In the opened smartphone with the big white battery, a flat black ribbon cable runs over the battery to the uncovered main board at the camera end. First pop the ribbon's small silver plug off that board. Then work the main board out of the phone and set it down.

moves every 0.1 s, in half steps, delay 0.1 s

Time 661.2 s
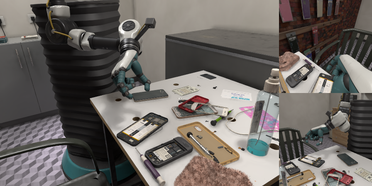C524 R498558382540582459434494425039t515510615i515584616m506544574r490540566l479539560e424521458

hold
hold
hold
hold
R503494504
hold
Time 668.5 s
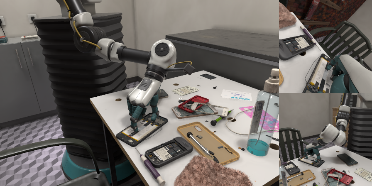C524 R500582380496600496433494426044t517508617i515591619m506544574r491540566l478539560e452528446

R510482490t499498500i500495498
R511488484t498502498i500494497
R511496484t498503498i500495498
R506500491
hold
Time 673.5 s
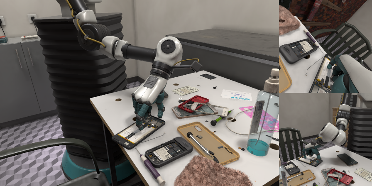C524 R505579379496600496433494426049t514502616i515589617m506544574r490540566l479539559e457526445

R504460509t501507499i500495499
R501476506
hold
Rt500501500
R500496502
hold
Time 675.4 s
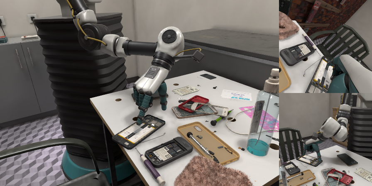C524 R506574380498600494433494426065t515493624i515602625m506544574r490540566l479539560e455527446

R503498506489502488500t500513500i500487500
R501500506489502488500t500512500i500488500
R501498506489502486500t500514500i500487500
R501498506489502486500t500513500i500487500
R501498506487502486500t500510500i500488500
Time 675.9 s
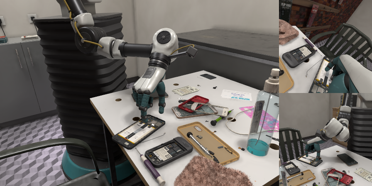C524 R507574381509598485431495428031t515516625i515581625m506544574r490540566l479539560e451529449

R501500506487502488500t500508500i500488500
R501500506489502488500t500508500i500488500
R503500506489500488500t500510500i500489500
R503500506489500488500t501507498i501492498m500500499r500500499l500500499
R503500506489502486500t500503500i500497500m500500501r500501500l501500500
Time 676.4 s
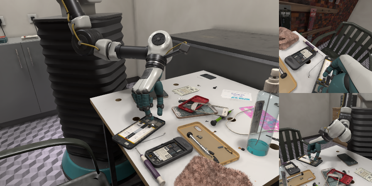C524 R508575381519595475430495429008t515530625i516562626m506544574r490540566l479539560e447532452

R501500504489502486500t500506498i501492498m500500499r500501499
R501500506487502488500t502518494i503481493m500500497r500500498l500500498
R503498506487502488500t500503499i500497499m499500500r500499500l500499500
R503500506489502488500t501508498i501494498m500500499r500500499l500500499
R503500506489500486500t499494502i498510503m500500502r500500501l500500501
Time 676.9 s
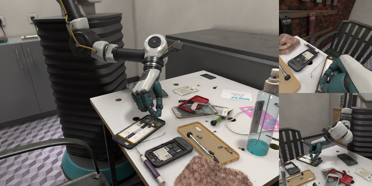C524 R509576382529590466428496430000t516539622i517552623m506544573r490540565l479539559e444533455

R501500506489500486500
R501500506489502488500t499494502
R501502504
R500504502
R500506500
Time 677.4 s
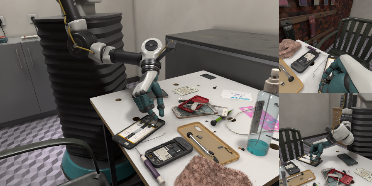C524 R510576382536584459427498431004t515533624i516560625m506544574r490540566l478539559e441534457

R500506500
R500506502498500498500
R498506502
R498506502500500500500
R498504502
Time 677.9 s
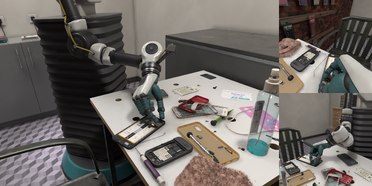C524 R510579382536584459427498431004t515533624i516560625m506544574r490540566l479539559e441534457

hold
hold
hold
R500502500500496500500
R500506500500492500500
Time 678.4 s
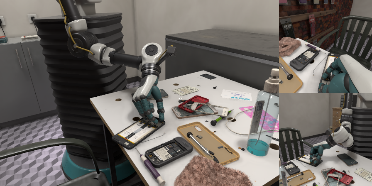C524 R510580382537584460428498431004t515533624i516560625m506544574r490540566l479539559e441534457

R500510500
R500510502
R500508502
R500510502t500499500
hold
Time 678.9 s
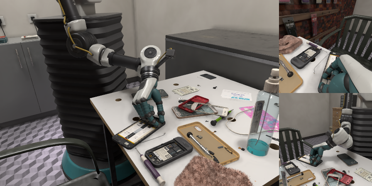C524 R510582382538584460430498429003t516534624i516560625m506544574r490540566l478539559e440534457

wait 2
R502508500
R504508497
Rt499504499i500495499m500500499r500500499
Rt500509497i501491497m500500497r500500497l501500497
Rt500512496i502489496
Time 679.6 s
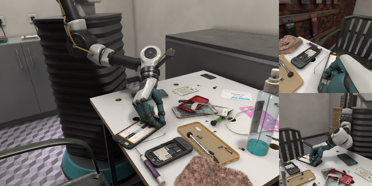C524 R511582382538584460430498429001t517535624i516558625m506544574r490540565l479539559e441534457

Rt498496501i500503501m500500501r500500502l500500501
R500504502t497494502i499505502r500500502l500500502
Ri499506502
Rt498499502i500499501r500500501l500500501
Rt498501501i500497500
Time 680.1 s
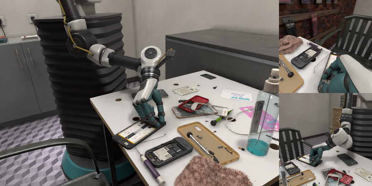C524 R511582381538584460430498429000t517537624i516558625m506544574r490540565l479539559e441534457

Rt498502501i500496500
Rt498504500i500495500
Rt498504500i500500499
Rt498503499i500497499
Rt500513495i503485494m500500499r500501498l500500499
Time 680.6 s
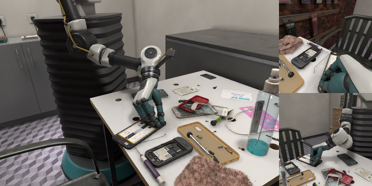C524 R511582381538583460430498429000t517540625i516557626m506544574r490540566l479539560e441534457

Rt501525488i505473487m500500497r500500497l501500497
Rt503532483i507466481
Rm500500497r500500497l501501497
Rm500500497r500500497
Rm500500497r500500497l500500498
Rm500500497r500500497l500500498
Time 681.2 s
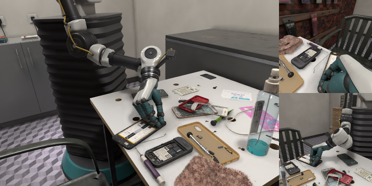C524 R511582381538584460430498429000t517539625i516556626m506544568r491540560l479540555e441534457

hold
Rt502529485i506470484m500500497r500501497l500501498
Rt501527487i505472486m500500497l500501498
Rt501525489i505474488m500500497l500501498
Rt501524490i505475489m500501498r499501499
Rt500523490i504476489m500501498l500501499
Rt501522490i505477489r499501499
Rt500521491i504478490r500502499
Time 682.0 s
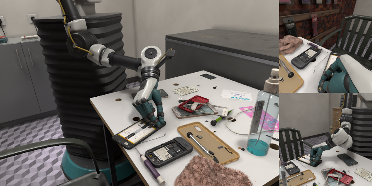C524 R511582381538583460430498429000t517539625i516555626m506545563r490542556l478542551e441534457

Rt501526488i505473487
R501506504498500502500t503534482i507466480
R501506504497500505500t503535481i507465479
hold
hold
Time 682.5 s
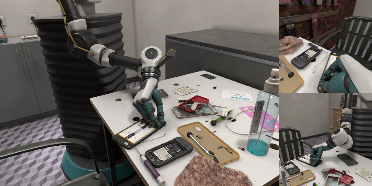C524 R511582381537583459430496429000t518539624i517555626m506545563r490543556l478542551e441534457

Rt501530485
Rt495502499
hold
Rt496503499
hold
hold
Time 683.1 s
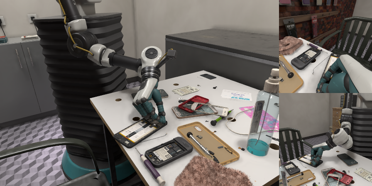C524 R511582381537583459430496429000t518532626i519540620m506545563r490543556l478542551e441534457

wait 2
Rt496509498
Rt496507498
Rt496506499
Rt495505499
hold
Rt496504499
R501502504
R501492504t496504499
R501482504498500500500
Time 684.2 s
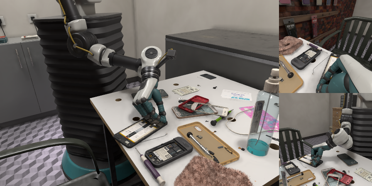C524 R511581381537584459430496429000t518528626i520536618m506545563r490543556l478542551e441534457

R501476504493500497500t497507499
R499478504493500497500
R499486504496500499500
hold
hold
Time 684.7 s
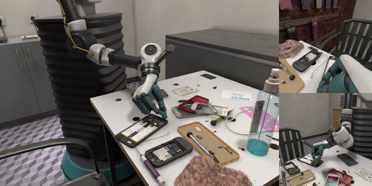C524 R511578382538582456430494429000t515524627i521531615m506545563r490543556l478542551e440534458

hold
Rt500508498i496520509m500498512r500497510l501497509
Ri495531511
Ri495528509
hold
hold
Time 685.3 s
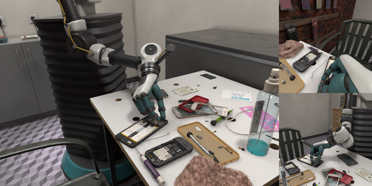C524 R511578382538582456430494429005t515531625i516560625m506543574r490540566l479539560e440534458

hold
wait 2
Rt500506499i501496500
hold
Rt500505500i500496500
Rt500504499i500497499l500500499
